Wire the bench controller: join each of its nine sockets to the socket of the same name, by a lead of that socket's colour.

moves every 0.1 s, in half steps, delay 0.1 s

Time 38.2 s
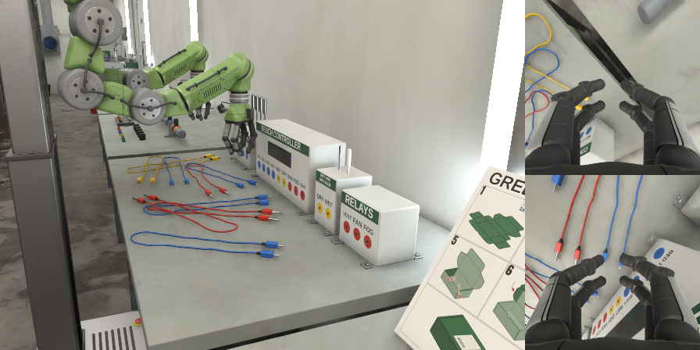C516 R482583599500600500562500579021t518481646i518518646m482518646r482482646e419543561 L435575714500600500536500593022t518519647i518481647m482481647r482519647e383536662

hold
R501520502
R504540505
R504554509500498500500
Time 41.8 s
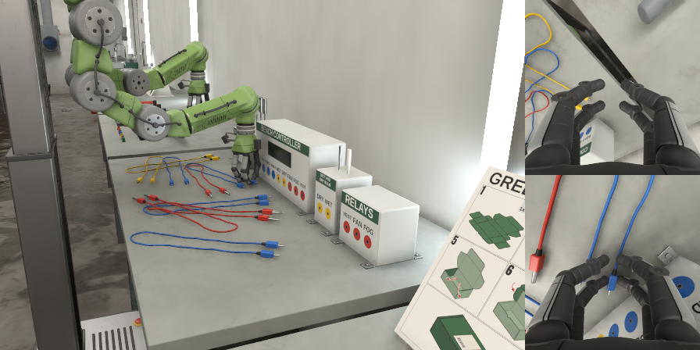C516 R487608602500600500549500587007t518489646i518512647m482514647r482486647e421554563 L435575715500600500536500593022t518519647i518481647m482481647r482519647e383536662

Rt500504500i500495500r500499499
Rt500504500i500495500
Rt500504500i500495500
R499498498t500504500i500494500
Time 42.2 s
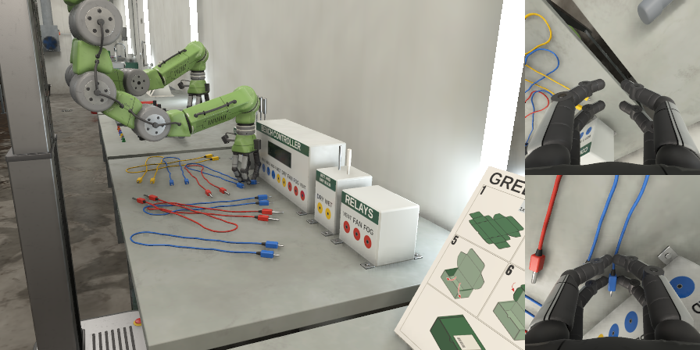C516 R487607602500600500549500587000t518494647i518508647m482515647r482485646e421554563 L435575715500600500536500593022t518519647i518481647m482481647r482519647e383536662

Rt500505500i500493499
R499498498i500495498m500499499
R497492500t500507497i500489495m500491497r500508498
R492466503500498500500t500514492i500478488m500481492r500519492
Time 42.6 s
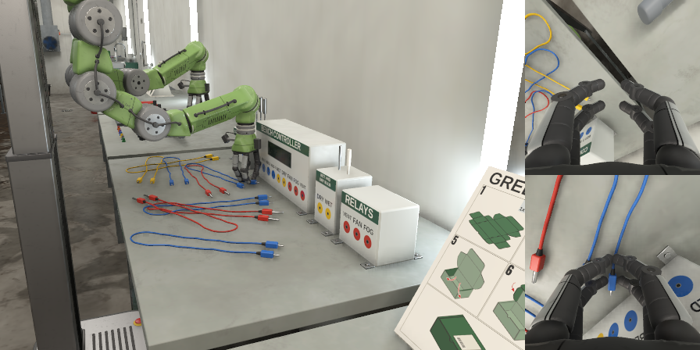C516 R487607602500600500549500587000t518495648i518507648m482514646r482485646e421554563 L435575715500600500536500593022t518519647i518481647m482481647r482519647e383536662

R480440510500494500500t500521487i500469481m500473486r500527486
R445432516500482500500t500521487i500467479m500472485r500528485
R406440517500470500500i500468480m500473486
R382464514500460500500t500520488
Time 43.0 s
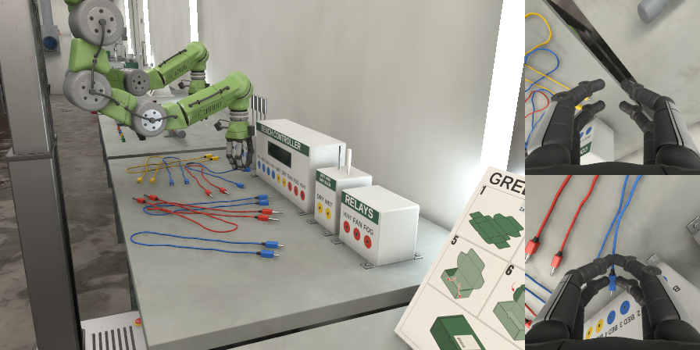C516 R479596605501600500541500591000t518497646i518506648m482511645r482488646e418551563 L435575715500600500536500593022t518519647i518481647m482481647r482519647e383536662

R371486513498458501500t500517490i500472483m500477488r500524488
R369500514500456503500t500510494i500481490m500486494r500515494e432494458 Le501502502
R380502526500456503500t500502498i500492496m500496499r500505499e448492466 Le501504502
R426504561500456503500t500502498i500494497m500497499r500504499e491496509
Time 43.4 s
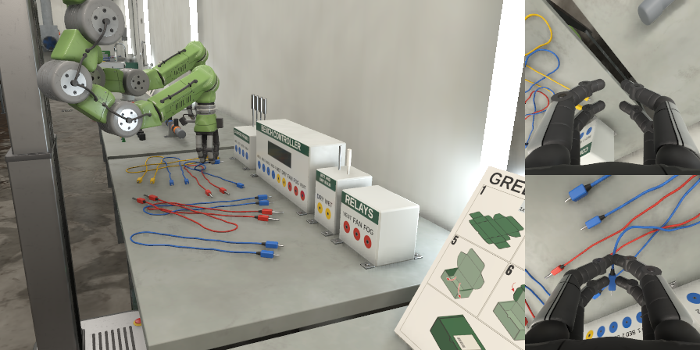C516 R453592608501600500512500599000t518496646i518506647m482511646r482487646e403550555 L435575714500600500536500593022t518519647i518481647m482481647r482519647e383536662

R478504593500456503500t500502498m500496499e530496555
R527504609501456502500e554488584
R555506606501458502500
R570512590501464502500
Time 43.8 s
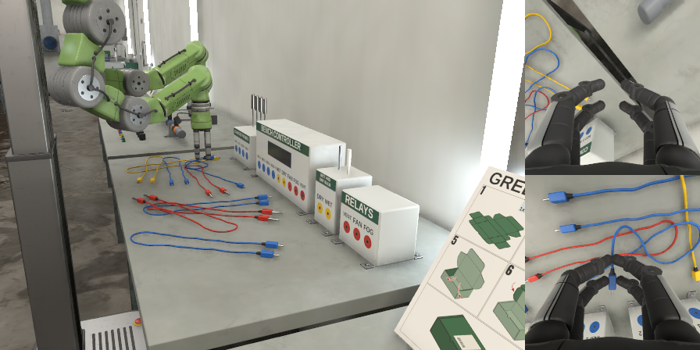C516 R451594628500600499480501598000t518494646i518506647m482513646r482487646e406548563 L435575715500600500536500593022t518519647i518481647m482481647r482519647e383536663

R573516570503470500500i500495497
R562518544503482498500i500495497
R545516524i500495498
R524510510i500495498
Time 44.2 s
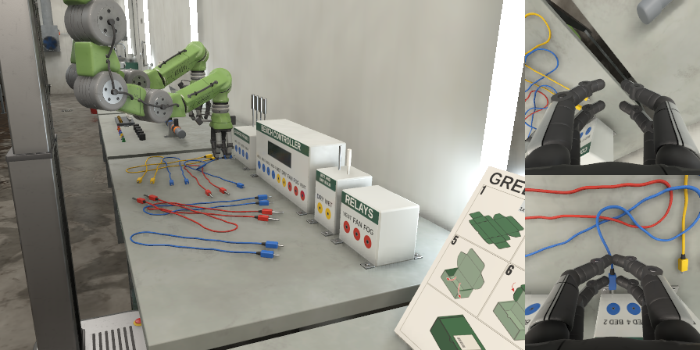C516 R465597641499600499463501593000t518494646i518506646m482513646r482487646e418545579 L435575715500600500536500593022t518519647i518481647m482481647r482519647e383536662

R508504501t500503498
Ri500495498
hold
Rt500502499
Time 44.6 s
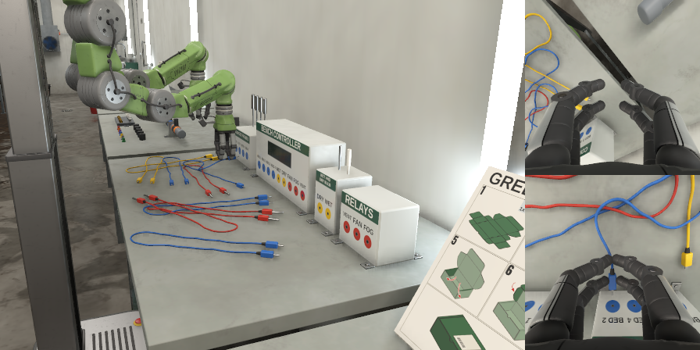C516 R467598642500600500463500593000t518494645i518506647m482513646r482487646e420545581 L435575715500600500536500593022t518519647i518481647m482481647r482519647e383536662

Ri500496498
R502498499
R511498502
R521498505
R526500508502500499500
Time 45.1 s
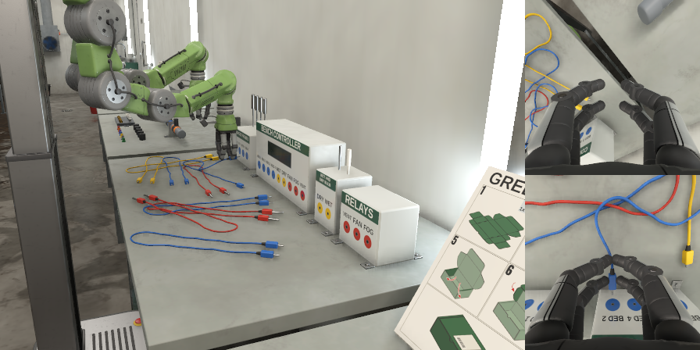C516 R468598643500600500463500593000t518493646i518506646m482513646r482487646e421545581 L435575715500600500536500593022t518519647i518481647m482481647r482519647e383536663

R525500507
R518498504
R511498502
R507498500
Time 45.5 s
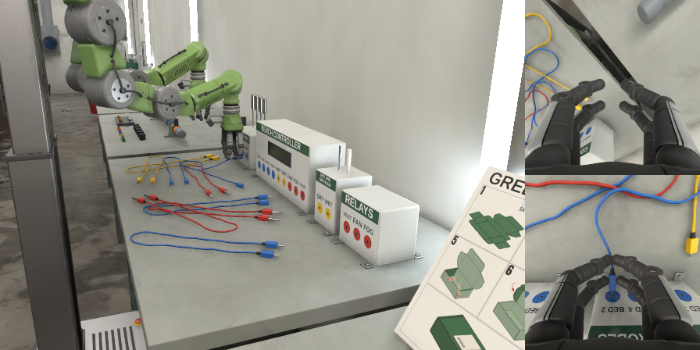C516 R473598644500600500463500593000t518493646i518506646m482513646r482487646e424543584 L435575715500600500536500593022t518519647i518481647m482481647r482519647e383536662

R506496501
R506492501
R504490499
R504492499
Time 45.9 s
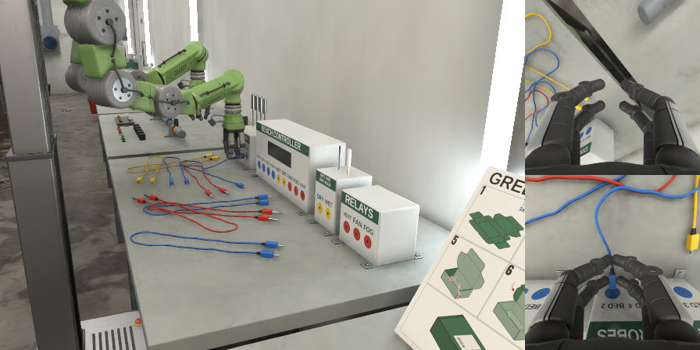C516 R475598645500600500463500593000t518493646i518506646m482513646r482487646e426543585 L435575715500600500536500593022t518519647i518481647m482481647r482519647e383536662

Rt500506497i500491496m500491496r500509496
Rt500514493i500480489m500480491r500520491
Rt500521489i500471482m500472485r500528485
Rm500472485
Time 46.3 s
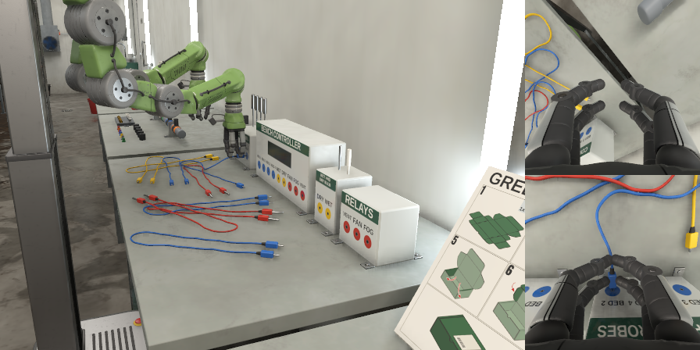C516 R475597645500600500463500593000t518495645i518505646m482512646r482488646e426542585 L435575715500600500536500593022t518519647i518481647m482481647r482519647e383536662

Ri500471483
Rt500520490
Ri500470482
R502498499
R504498499t500520489
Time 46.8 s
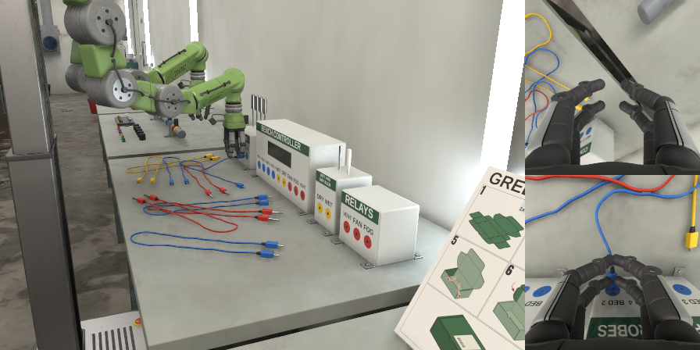C516 R475597645501600500464500593000t518496646i518506647m482509645r482491645e426542585 L435575715500600500536500593022t518519647i518481647m482481647r482519647e383536663

hold
R502500499t500519489i500471482m500476486r500523487
Rt500512493i500480489m500485492r500514493
Rt500504498i500490496m500494498r500504499
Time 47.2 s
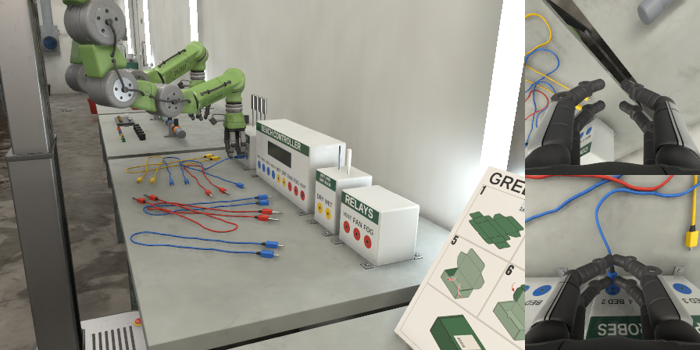C516 R475597645501600500464500593000t518496646i518506647m482509646r482491645e426542586 L435575715500600500536500593022t518519647i518481647m482481647r482519647e383536663

R499500498t500501499i500495498m500498499r500500501
R491500494r500501500
R484498492t500502498m500498499r500501500
R481498491r500501499
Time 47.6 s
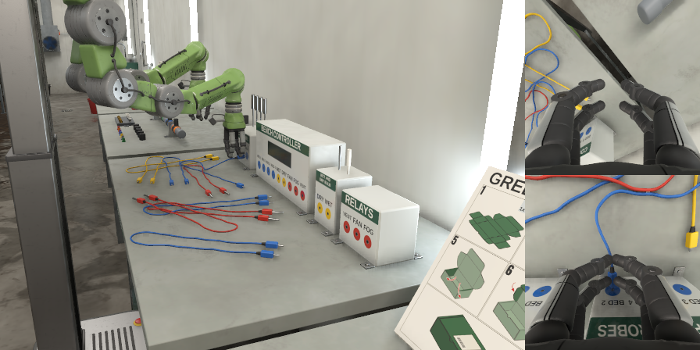C516 R475597645501600500464500593000t518494646i518506647m482508645r482491645e426542585 L435575715500600500536500593022t518519647i518481647m482481647r482519647e383536663

R485498493t500502499i500496498
R491500494t500503499i500496498
Rt500502499i500497498
R498500497
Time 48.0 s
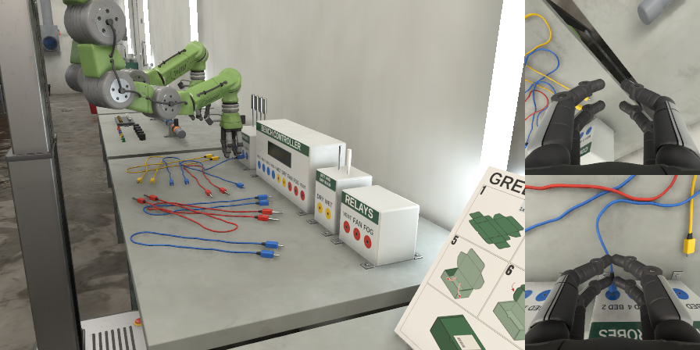C516 R472597644501600500463500593000t518493646i518506647m482508645r482491645e424543584 L435575715500600500536500593022t518519647i518481647m482481647r482519647e383536662

hold
Rt500503499i500496498
hold
Rt500502499i500496499
Rt500496500i500502500m500504501r500497501
Rt500488501i500512501m500508502r500492502
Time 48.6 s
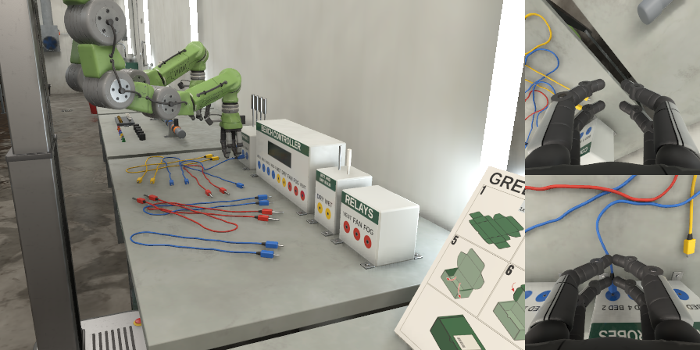C516 R472597644501600500463500593000t518494646i518506646m482508645r482491645e424543584 L435575715500600500536500593022t518519647i518481647m482481647r482519647e383536662

Rt500485501i500516501m500511502r500490502
Rt500489500m500508501
Rt500496500i500506500
hold
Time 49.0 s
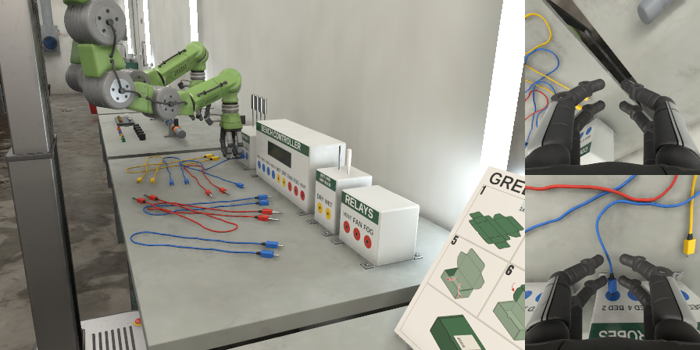C516 R472597644501600500463500593025t518479647i518520647m482517647r482483647e424543584 L435575715500600500536500593022t518519647i518481647m482481647r482519647e383536662

Rt500501500i500499499
R500500497
R504504499t500501500
R508506501t500501500i500499500
R511508502500502500500
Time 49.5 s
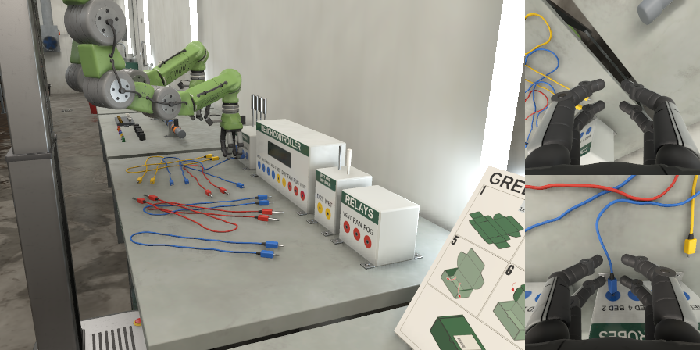C516 R473598644501600500463500593025t518479646i518520647m482519647r482481647e424543584 L435575715500600500536500593022t518519647i518481647m482481647r482519647e383536662

R510508500t500501500
R506504498i500499500
R502498499501500502500
hold
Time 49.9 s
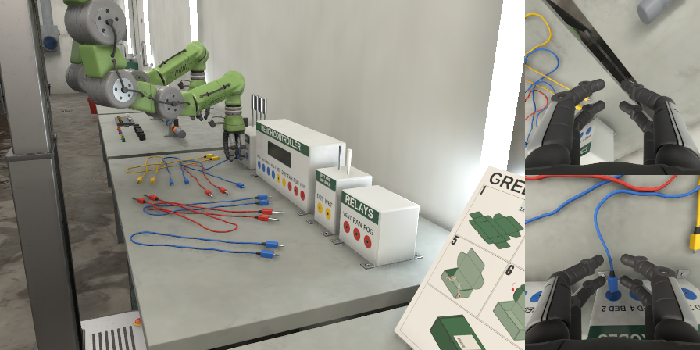C516 R475599645500600500464500593023t518480646i518520647m482519647r482481647e426543585 L435575715500600500536500593022t518519647i518481647m482481647r482519647e383536662

R498498497500500500500
hold
hold
R499500496t500503500i500496500m500496500r500504500
